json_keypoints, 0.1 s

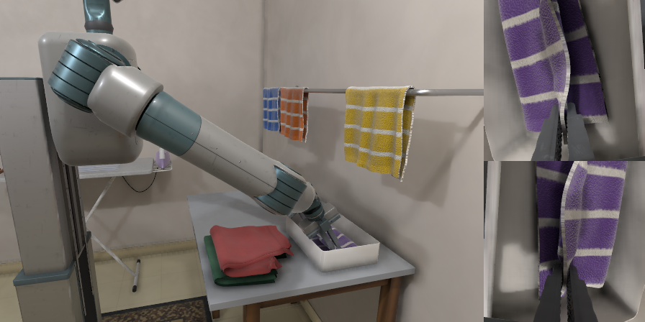R 759 -21 836, 53 0 -85, 85 0 53, 8. L 758 147 835, 53 0 -85, -85 0 -53, 8. Base. Camera 214 -854 1392, 23 94 -24, 97 -24 0
{"right": {"points": [695.1, -21.6, 937.8, 746.7, -21.5, 828.5, 770.6, -21.4, 843.4]}, "left": {"points": [695.2, 147.0, 937.5, 746.3, 147.3, 828.0, 770.1, 147.3, 842.7]}, "base": [0.0, 0.0, 0.000]}

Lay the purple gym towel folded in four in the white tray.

{"right": {"points": [691.6, -28.9, 935.3, 747.4, -28.4, 828.3, 767.8, -28.4, 841.8]}, "left": {"points": [690.6, 139.4, 934.2, 745.8, 140.3, 826.8, 768.3, 140.3, 841.8]}, "base": [0.1, 0.0, 0.000]}
